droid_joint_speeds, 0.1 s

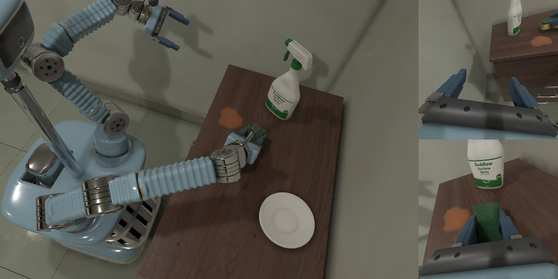R joints -26 41 5 53 26 56 123, 617 148 902, 24 83 -50, 96 -28 0, 47. L joints 56 -43 -4 110 44 61 86, 278 451 967, 89 13 -44, -6 -91 -40, 94. Torso joints 246. Camera 573 -384 1668, -9 53 -84, 96 27 7

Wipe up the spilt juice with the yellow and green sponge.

[-0.29, -0.07, -0.03, 0.38, -0.03, -0.49, 0.16, 0.53, 0.00, 0.00, 0.00, 0.00, 0.00, 0.00, 0.00, 0.00, 0.000]
